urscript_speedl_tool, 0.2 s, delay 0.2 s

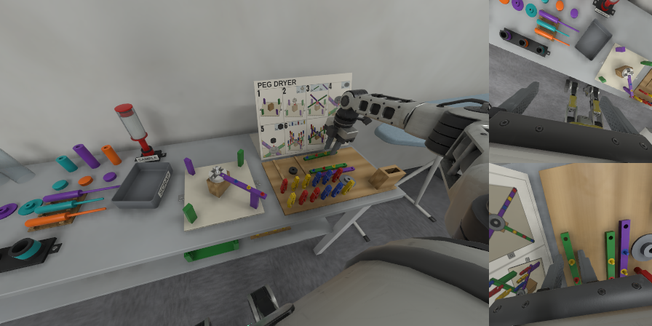R 355 437 518, 0 100 0, 29 0 -96, 27. L -371 50 188, 0 100 0, 91 0 41, 110. Base. Head -24 45. Camera 475, 0 71 71, 100 0 0

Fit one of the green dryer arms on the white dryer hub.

speedl(in_tool([0.001, 0.002, 0.004, 0.00, 0.00, 0.00]), a=5) # right
rq_move(255) # right
speedl(in_tool([0.000, 0.000, 0.000, 0.00, 0.00, 0.00]), a=5) # left
rq_move(0) # left
set_base([0.000, 0.000, 0.00])
set_head([0.00, 0.00])
